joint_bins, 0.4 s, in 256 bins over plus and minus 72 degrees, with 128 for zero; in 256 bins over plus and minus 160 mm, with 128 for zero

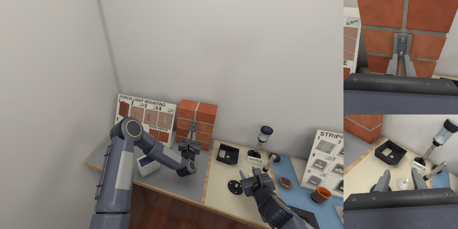R joints 64 90 83 129 24 -66 34, 538 -175 133, 88 16 -45, 36 -84 41, 48. L joints 10 64 25 103 5 -79 -44, 662 119 165, 100 9 0, 9 -100 -1, 14. Torso joints 517. Base. Camera 56 28 746, 76 27 -59, 33 -94 0

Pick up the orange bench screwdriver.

135 127 136 126 148 117 137 112 128 128 128 128 128 128 128 32 128 128 128 128
